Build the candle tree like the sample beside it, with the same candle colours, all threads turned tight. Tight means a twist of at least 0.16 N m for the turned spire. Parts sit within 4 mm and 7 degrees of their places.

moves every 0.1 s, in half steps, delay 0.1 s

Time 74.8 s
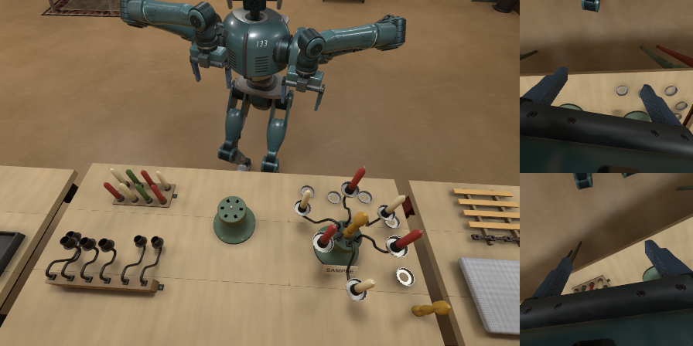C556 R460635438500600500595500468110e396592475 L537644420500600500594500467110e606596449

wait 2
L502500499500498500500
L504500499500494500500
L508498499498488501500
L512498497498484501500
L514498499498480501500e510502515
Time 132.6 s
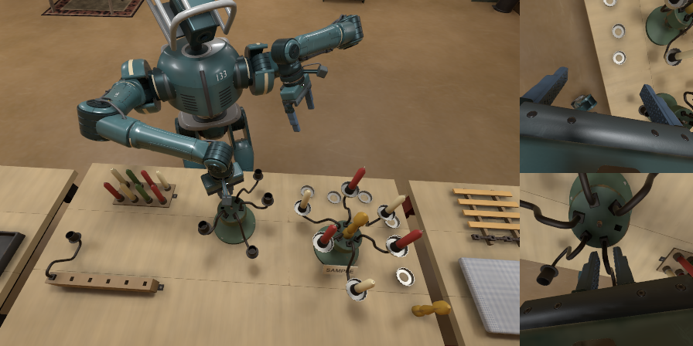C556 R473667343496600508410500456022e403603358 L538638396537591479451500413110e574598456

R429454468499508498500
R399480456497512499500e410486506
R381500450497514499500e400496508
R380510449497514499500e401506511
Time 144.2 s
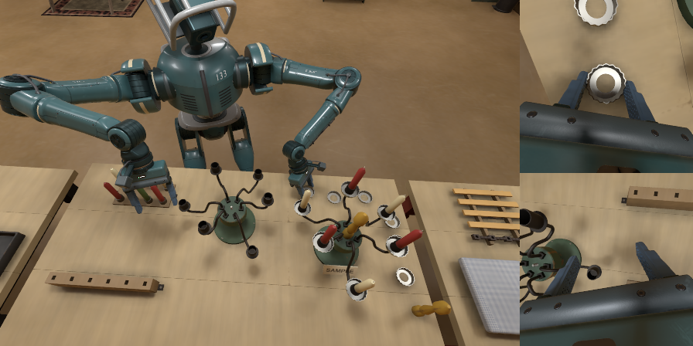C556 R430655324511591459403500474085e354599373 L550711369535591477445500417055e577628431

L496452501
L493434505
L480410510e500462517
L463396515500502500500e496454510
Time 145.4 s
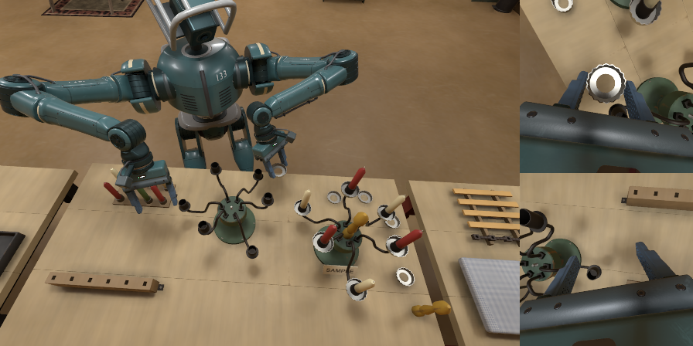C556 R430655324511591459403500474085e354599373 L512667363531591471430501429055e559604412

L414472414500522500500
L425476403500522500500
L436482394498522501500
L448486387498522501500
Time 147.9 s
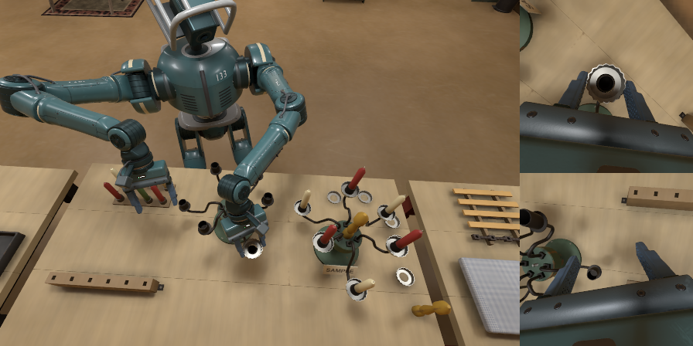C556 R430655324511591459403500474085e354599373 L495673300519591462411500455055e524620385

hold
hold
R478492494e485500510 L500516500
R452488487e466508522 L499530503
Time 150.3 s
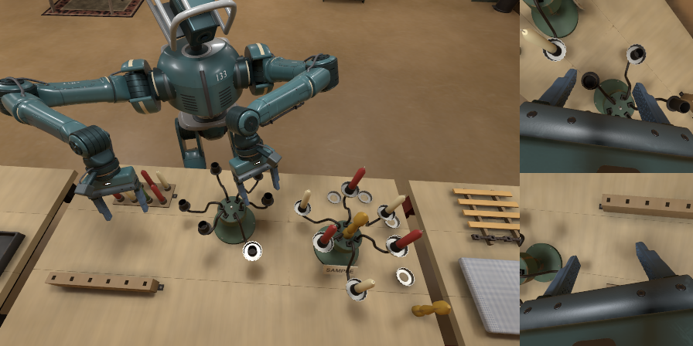C556 R411654319511591459403500474085e341606380 L504646332522590463414500450085e545600401

L586530591503490501500
L594536583502490499500
L597540575502490499500e573528585
L601544570503490501500e569538591
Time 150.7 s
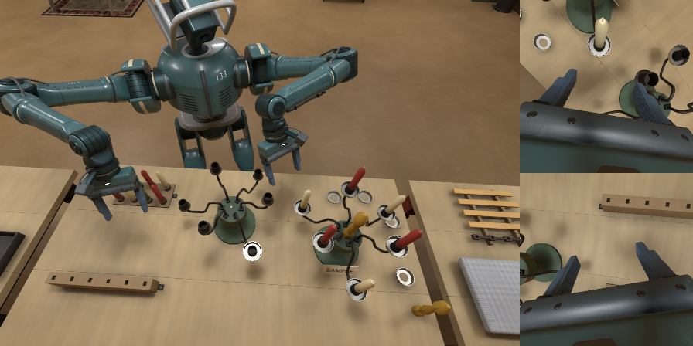C556 R411654319511591459403500474085e341606380 L523652351524590464417500444085e564604418

L604546560502492499500e560544592
L608552554502492499500e550548592
L608554543500492500500
L606558533500492500500
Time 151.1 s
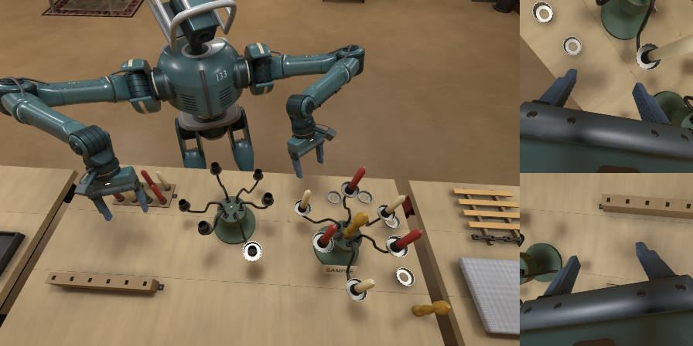C556 R411655319511591459403500474085e341606380 L545662363526591466421500439085e577613438

L605568521502492499500
L600576508502492499500
L587588496
L570598487499498498500
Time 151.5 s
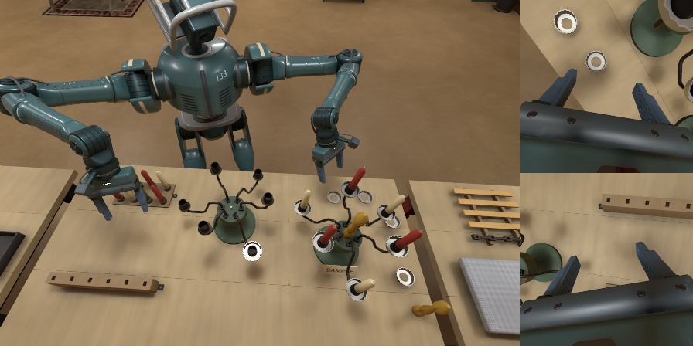C556 R411654319511591459403500474085e341606380 L566677366527591468424500435085e581624452

L548596485499498498500e500514489
L529590486
L513572488
L502554495
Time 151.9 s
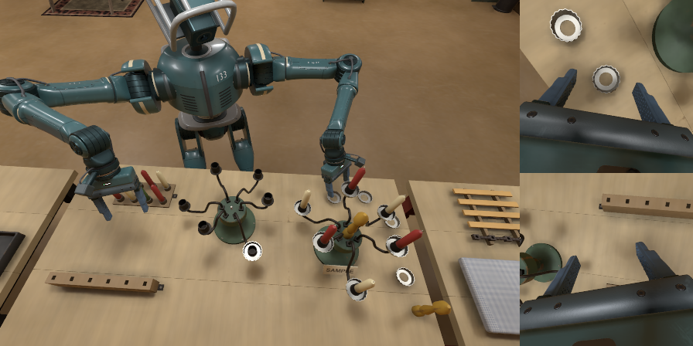C556 R411654319511591459403500474085e341606380 L576699363528591468425500434085e582629450

L499526498
hold
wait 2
L500500500
L499510498
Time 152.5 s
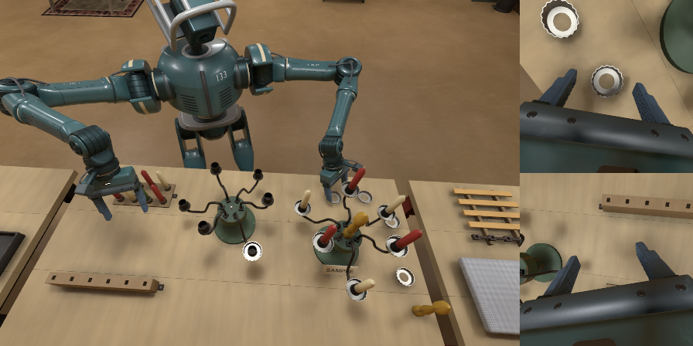C556 R411654319511591459403500474085e341606380 L576702363528591468425500434085e582630449

L496524495
L495534493500500500495
L499536496
L499528498500500500464
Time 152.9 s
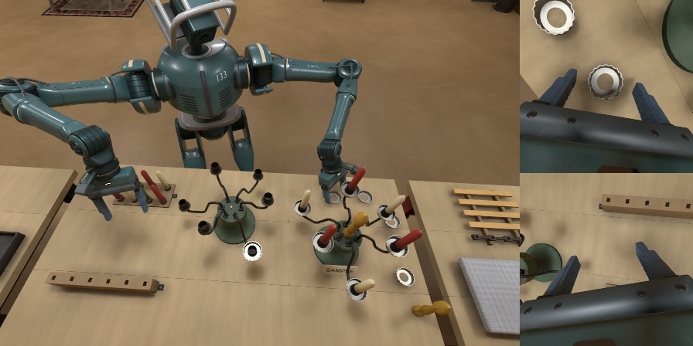C556 R411654319511591459403500474085e341606380 L575708362528591468425500434081e581631446

L500516500
L500508500
L500502500
hold
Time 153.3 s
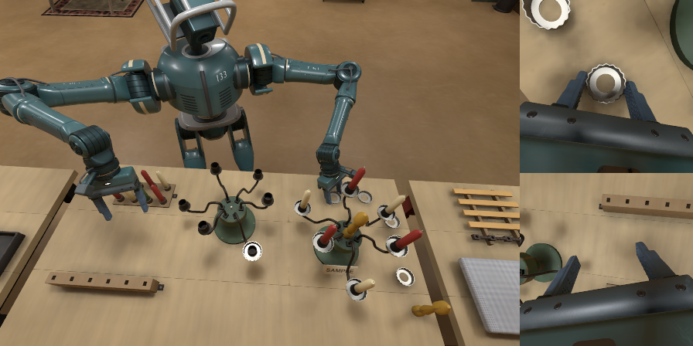C556 R411654319511591459403500474085e341606380 L575711362528591468425500434056e581632445

hold
L500488500500500500493
L498474501500500500504
L496452506
L488432513
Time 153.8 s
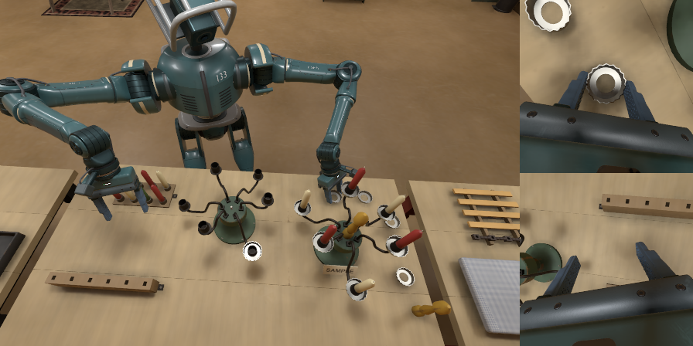C556 R411654319511591459403500474085e341606380 L575708362528591468425500434055e581631446

L463416526500504500500e503478535
L433410537500506500500
L406416535500508500500
L389430525503512501500
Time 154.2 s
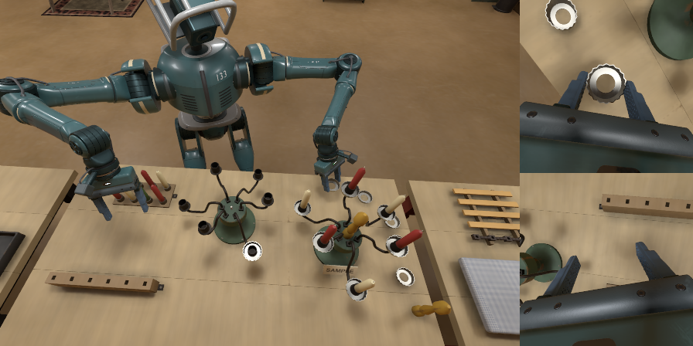C556 R411654319511591459403500474085e341606380 L565689368527590467423500436055e582627453

L377440510503514501500
L373446499500514500500e483456429
L371450489500516500500e471446412
L370452481501516502500e461444402
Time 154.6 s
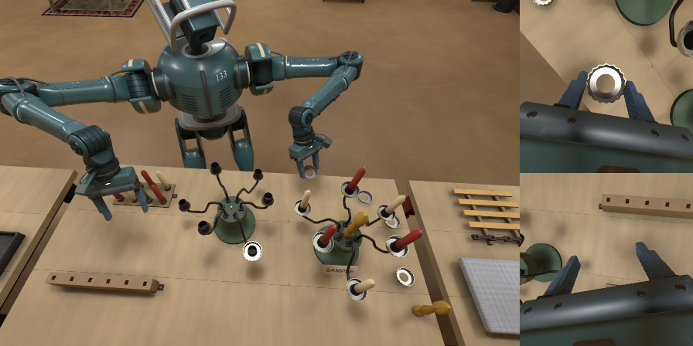C556 R411655319511591459403500474085e341606380 L539676370524590465417500444055e578618440

L370456472501516502500e448446396
L373458467501516502500e435450397
L374458460499516503500e427456404
L378458454498516501500e419460412
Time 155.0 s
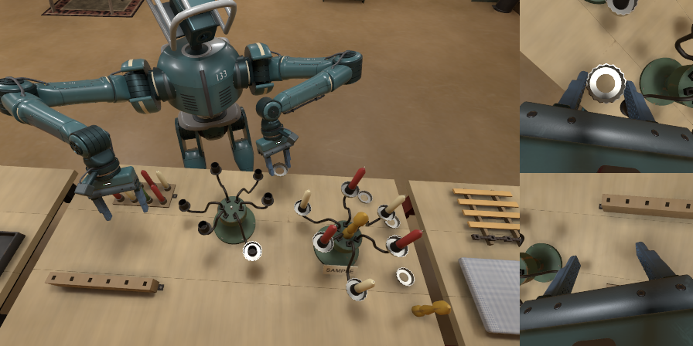C556 R411655319511591459403500474085e341606380 L512667364520591463411501454055e565607418

L380458447500518500500e411466417
L382460442501518502500e408472427
L386462436499516503500
L394464428498516501500
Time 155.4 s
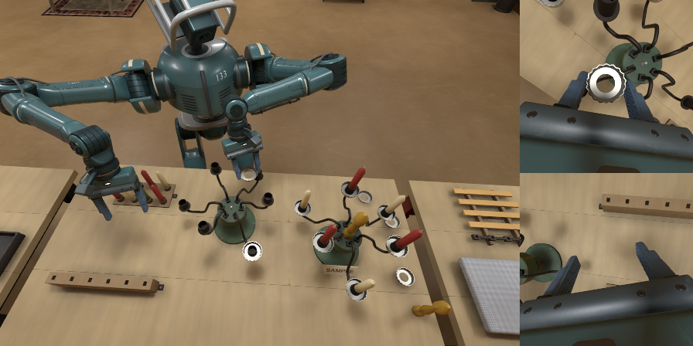C556 R411654319511591459403500474085e341606380 L489659354515591461407501464055e550602404

L400466417498516501500
L408470410498514501500
L429476408498512501500
L454484413498510501500
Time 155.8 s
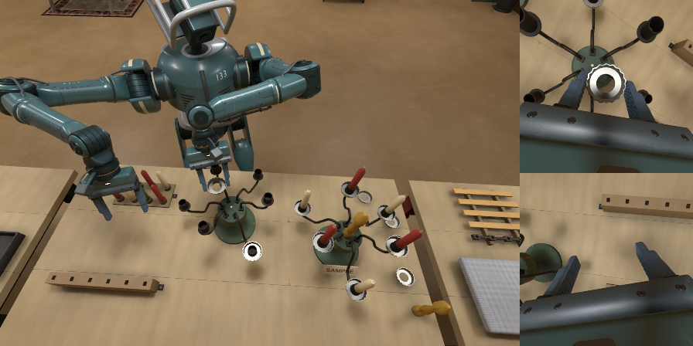C556 R411654319511591459403500474085e341606380 L465651335510591460403500476055e524601391

L479496431498506501500
L497502454497504499500
L503504475
hold
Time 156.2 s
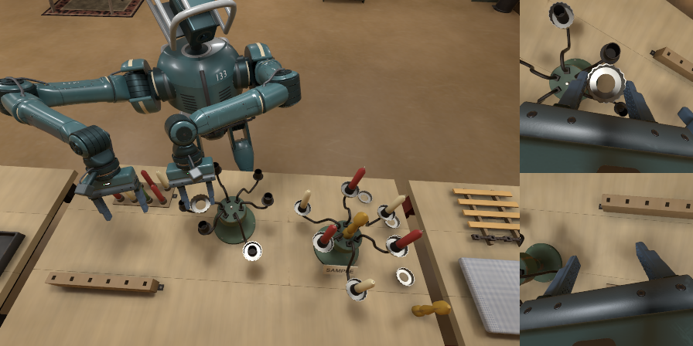C556 R411654319511591459403500474085e341606380 L460650323508591459402500480055e517604388

hold
hold
hold
L506500478
L509502458
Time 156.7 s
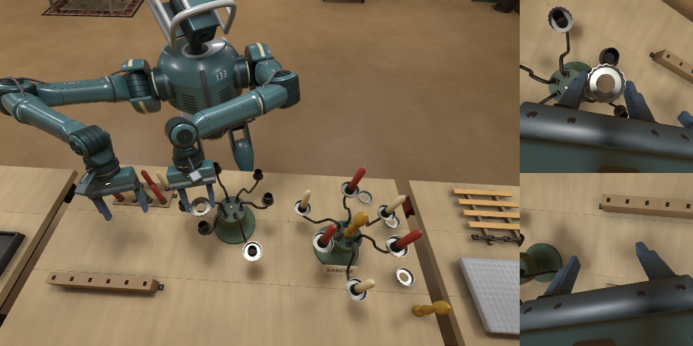C556 R411654319511591459403500474085e341606380 L460650322509591458402500480055e517604388

L509504451
L509506458
L506508472
L503512486
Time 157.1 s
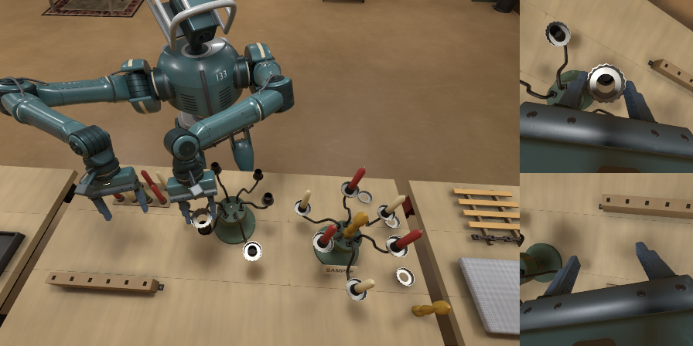C556 R411654319511591459403500474085e341606380 L462651313509591459402500480055e513607386

L500518496
L500522500
L500516500
hold
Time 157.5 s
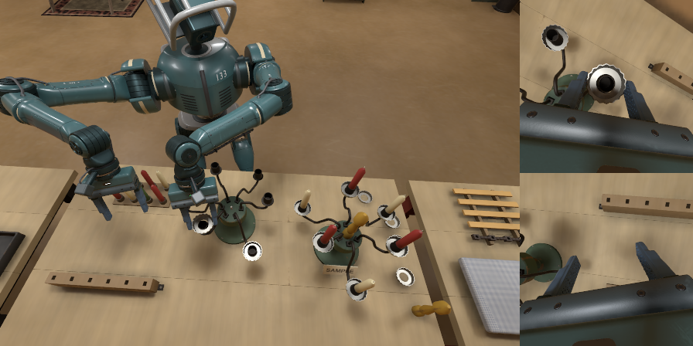C556 R411654319511591459403500474085e341606380 L462654311508590458402500480056e513609386

hold
hold
hold
hold
R493488499500490500500 L501516502
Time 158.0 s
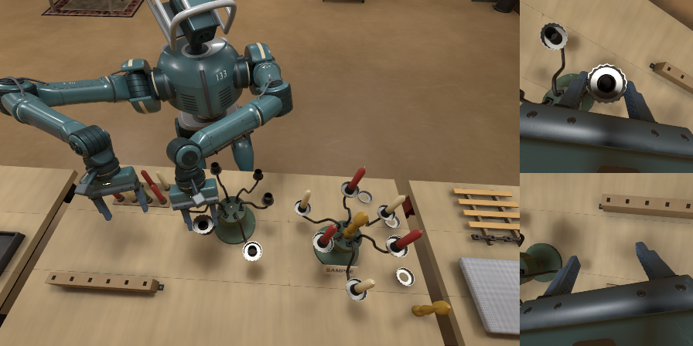C556 R411654319511591459403500474085e341606380 L462655311508591458402500480055e513609386

R483474496500476500500 L501530502
R468458491500458500500 L501528502
R457450489500444500500 L500514500
R451448491500436500500 L502504499
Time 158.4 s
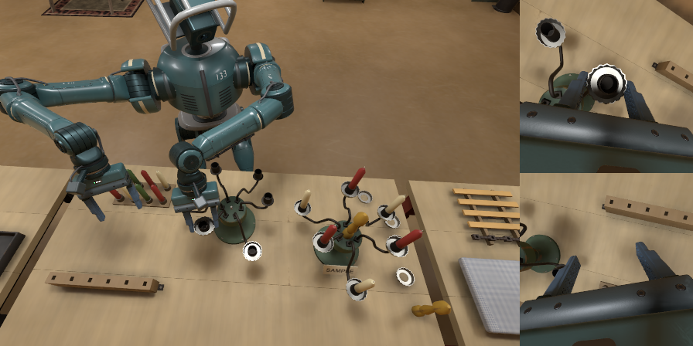C556 R407649318518591462409500458085e337608383 L462660312508591458402500480055e514611385

R451452491500436500500 L500502500500500500515
R456462492500442500500
R465472493500452500500 L500496500
R476484494500466500500e504494499 L500470500
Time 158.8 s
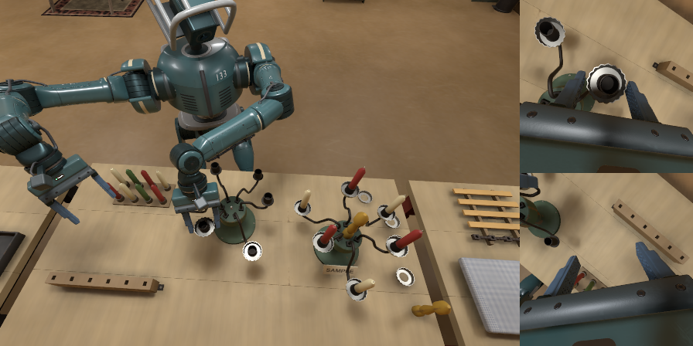C556 R396638316534591475440500420085e334612386 L462660312509591458402500480070e514611385

R486494497500480500500 L502448506500498500500
R494498500498490501500 L512458536500494500500
R498500501 L527482569500488500515
L555502588500480500500
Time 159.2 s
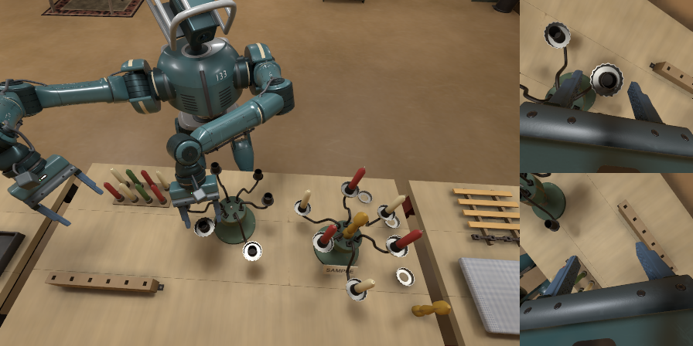C556 R393637315537591480452500412085e334611386 L463653315509590458402500478070e515607387

L578512592501474502500e593474538
L596520589503472501500
L604522581502470499500
L609524575502468499500
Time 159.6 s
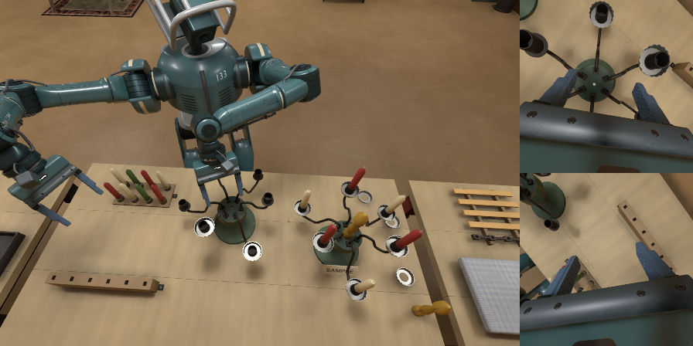C556 R393637315537591480452500412085e334611386 L478655333516590460407500462085e534602394

L614524571502468499500
L617526565502468499500
L619526560502466499500e579510568
L622526557502466499500e575514574
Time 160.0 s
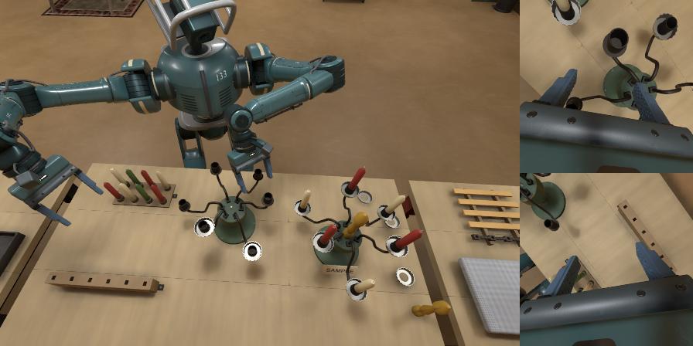C556 R394637315537591480452500412085e334611386 L506660350526590466420500440085e557604410

L620526553502468499500e568522574
L623528550502468499500e565528577
L623526544500468500500e558532580
L623528539500468500500e548534578
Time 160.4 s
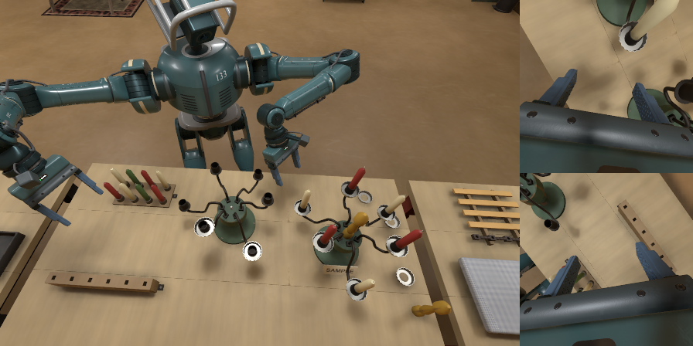C556 R394637315537591479452500412085e334611386 L528665359532591472435500424085e568608423

L624528537502468499500
L627528533502468499500
L625532528501468497500
L623534522499470498500
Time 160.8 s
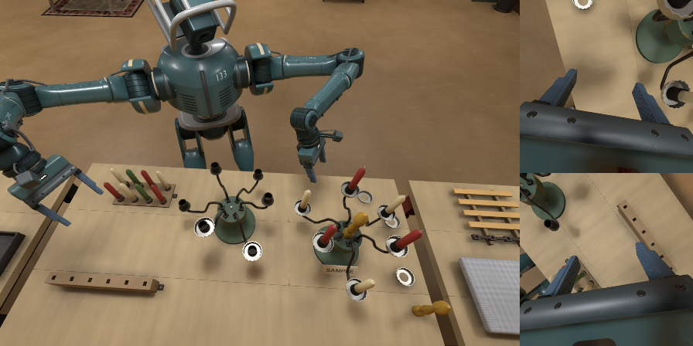C556 R394637315537591479452500412085e334611386 L559672368538591482457500410085e579618442

L623536518500470500500e512524540
L625538511500470500500e506518521
L622542499499472498500e503516503
L616552488501474497500e499512481
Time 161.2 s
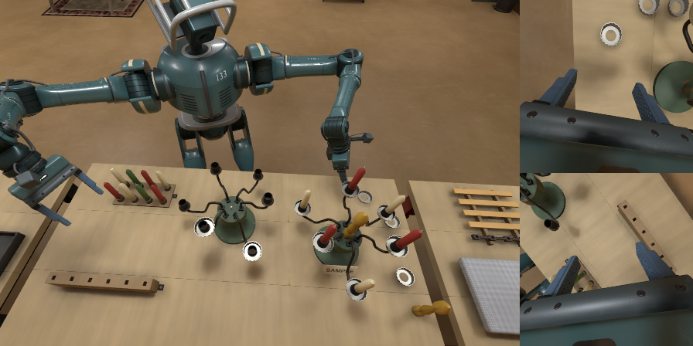C556 R394637315537591479452500412085e334611386 L585680371541591491478500402085e581623448

L605562477501478497500
L576570470499486498500
L548574470497492499500
L523566478
